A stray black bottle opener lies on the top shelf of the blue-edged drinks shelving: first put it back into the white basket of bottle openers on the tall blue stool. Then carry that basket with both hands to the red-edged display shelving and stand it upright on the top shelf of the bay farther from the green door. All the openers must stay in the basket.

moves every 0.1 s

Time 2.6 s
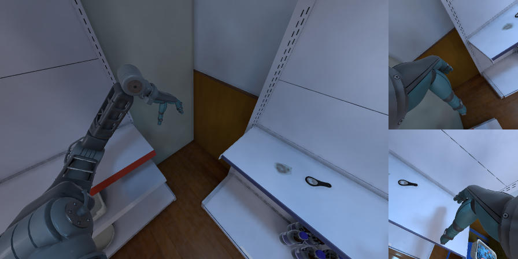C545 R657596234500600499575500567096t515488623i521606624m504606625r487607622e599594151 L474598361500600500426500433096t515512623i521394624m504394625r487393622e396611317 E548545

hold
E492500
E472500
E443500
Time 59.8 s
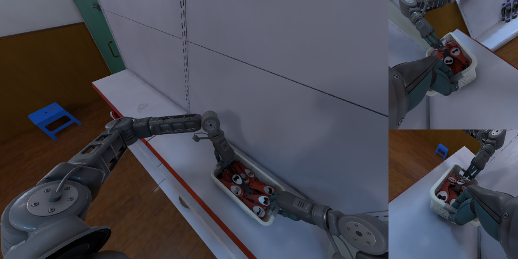C552 R578649264500600500430500571001t515538624i521556626m505553624r488558621e591619162 L532650312500600501430500571000t518460623i521444624m508450625r488442620e428609326 E546552

R502501498t500483501i501520499m500522501r500513500 L498500501t498518501i500482500m500480501r500487501
R501496499i501520498m500520500r500512501 L499495501t498516501i500484501m499482501r500488501
R500489499i500510500m500512500 L500489500i499485501m497489500r499491501
R500477499i499500501m500502501 L500478499i499495501m498492500
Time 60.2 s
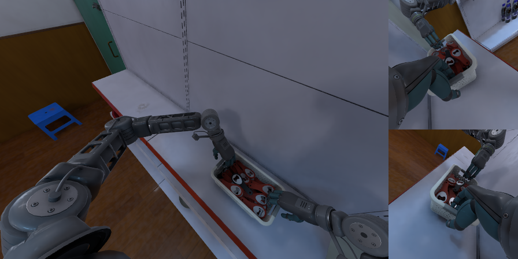C552 R579646263500600500430500571037t515523625i521575625m504575625r488571622e591618162 L531646312500600501430500571033t515477624i521426625m506431626r488429621e428608327 E546552

R499467498 L497468498t500502500i500500501m497496499
R494462489m500498500r500501500 L488463494i500502500m498498500
R488463477i500499500 L477463489
R483470466 L466470483
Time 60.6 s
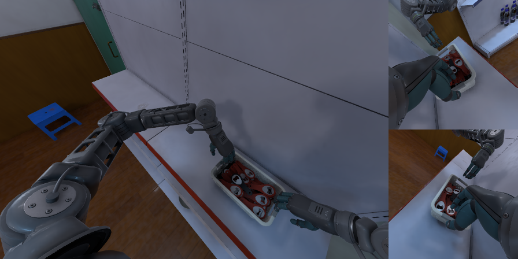C552 R576632259500600501430500571035t515522625i521572626m504573625r487572622e594614159 L526633310500600501430500571035t515478624i521428625m504428625r487428621e424603328 E546552

R479478460 L460478480
R478483460 L459483480
R481485464 L463485481
R486488473 L473488486
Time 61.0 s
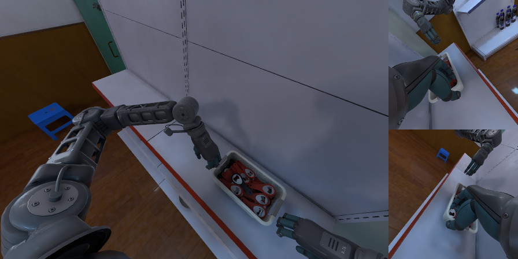C552 R567623241500600501430500572035t515522625i521572626m505572625r487573622e594609145 L508624301500600501430500571035t515478624i521428625m504428625r487428621e408596327 E546552

R491492482 L483492491
R496496492 L492496496
L497499499
hold
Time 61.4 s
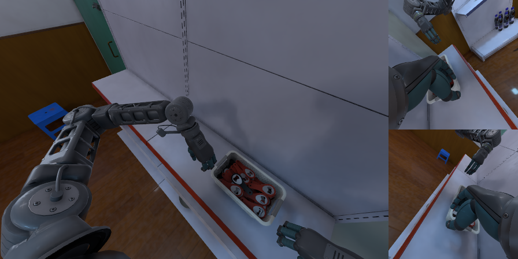C552 R565622238500600501430499571035t515522625i521572626m505572625r487573622e593607140 L505622299500600500430500571035t515478624i521428625m504428625r487428621e403593325 E546552

hold
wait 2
R500500499
L500500499
hold
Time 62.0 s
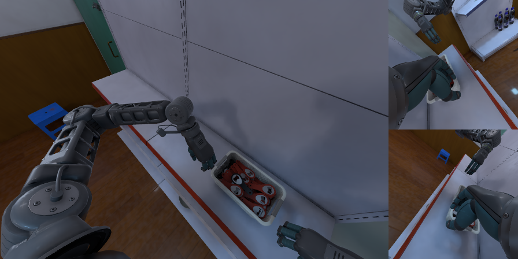C552 R565622237500600500430500571035t515522625i521572626m505572625r487573622e593607140 L505622299500600500430500571035t515478624i521428625m504428625r487428621e403593325 E546552

hold
hold
hold
hold
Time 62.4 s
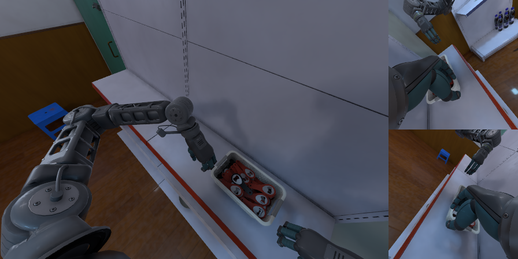C552 R565622237500600500430500571035t515522625i521572626m505572625r487573622e593607140 L505622299500600500430500571035t515478624i521428625m504428625r487428621e403593325 E546552

hold
hold
hold
hold
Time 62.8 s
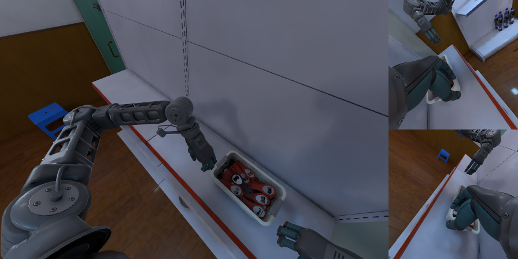C552 R565622237500600500430500571035t515522625i521572626m505572625r487573622e593607140 L505622299500600500430500571035t515478624i521428625m504428625r487428621e403593325 E546552

done
